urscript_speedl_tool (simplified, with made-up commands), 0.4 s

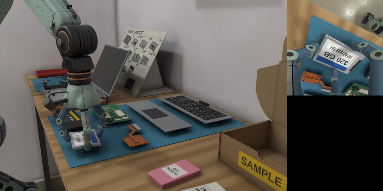R -159 312 679, 0 100 0, -33 0 94, 76, tips 0 -46 146, 40 23 147, -41 22 147. Base. Camera 345, 0 28 96, 100 2 0

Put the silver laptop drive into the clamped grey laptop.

speedl(in_tool([0.011, 0.174, -0.077, -0.02, 0.01, -0.02]), a=5)
rq_move(145)
set_thumb([0.000, 0.000, 0.000])
set_index([0.000, 0.000, 0.000])
set_middle([0.000, 0.000, 0.000])
set_base([0.000, 0.000, 0.000])
